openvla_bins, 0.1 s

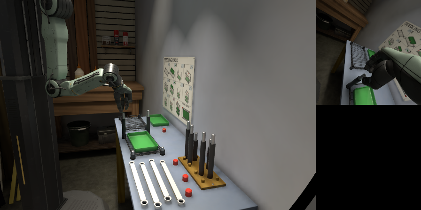R -202 19 1163, 4 94 34, 26 -34 90, 25, tips 20 34 149, 31 78 150, 8 78 150, -13 49 79. Base. Camera 476, 2 -97 -23

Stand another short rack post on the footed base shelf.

134 118 120 128 135 130 56 128 128 128 128 128 128 128 128 128 128 128 128 128 128 128
